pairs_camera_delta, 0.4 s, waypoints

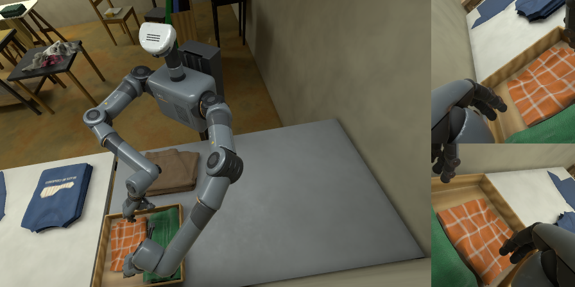R -320 302 862, 22 48 85, -86 51 -7, 80, tips 17 -2 124, 28 95 125, 6 95 125, -17 95 121. L -270 448 750, 18 54 82, 96 -28 -2, 80, tips 17 1 124, 28 -95 125, 6 -95 125, -17 -94 121. Base. Camera 999, -10 -56 -82

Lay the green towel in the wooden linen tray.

R: position x=+12 y=-40 z=-5 rotation rx=-0.5 ry=-1.6 rz=-2.4 grip=+16 thumb thumb_x=+0 thumb_y=-11 thumb_z=-2 index index_x=+1 index_y=+11 index_z=-2 middle middle_x=+0 middle_y=+12 middle_z=+0 ring ring_x=-1 ring_y=+11 ring_z=+0 | L: position x=+46 y=-39 z=-14 rotation rx=+0.0 ry=+0.7 rz=+0.4 grip=+16 thumb thumb_x=+0 thumb_y=+11 thumb_z=-2 index index_x=+1 index_y=-10 index_z=-1 middle middle_x=+0 middle_y=-12 middle_z=-1 ring ring_x=-1 ring_y=-12 ring_z=+0 | base forward=+0 left=+0 turn_left=-0.1
